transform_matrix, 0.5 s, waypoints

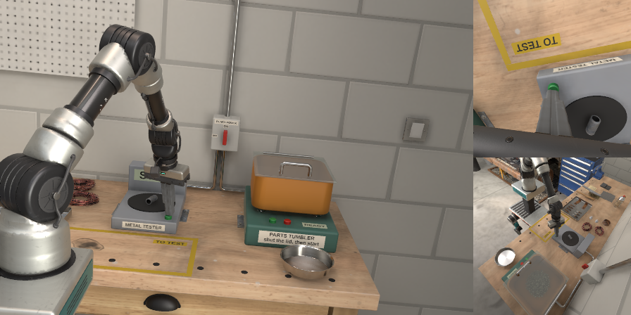R 565 -203 66, 25 -9 -97, 34 94 0, 0. Camera -882 -362 695, 96 -2 -29, 1 -100 10
matrix: -0.907 0.341 0.246 0.565 0.330 0.940 -0.089 -0.203 -0.261 0.001 -0.965 0.066; gripper: 0.000

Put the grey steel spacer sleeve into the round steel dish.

matrix: -0.910 0.331 0.250 0.627 0.320 0.944 -0.086 -0.144 -0.264 0.002 -0.964 0.112; gripper: 0.052
